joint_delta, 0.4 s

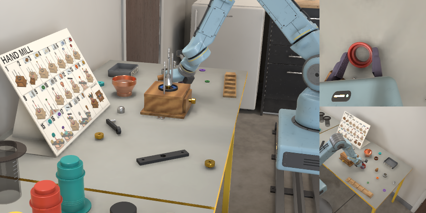R joints 29 41 18 119 -123 34 -54, 567 -199 783, 41 -42 -81, -71 -71 1, 57. Torso joints 427. Base. Camera 230 1432 1312, 23 -91 -35, -97 -25 2

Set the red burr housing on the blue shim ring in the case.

R498490498501516493489490 B500500500
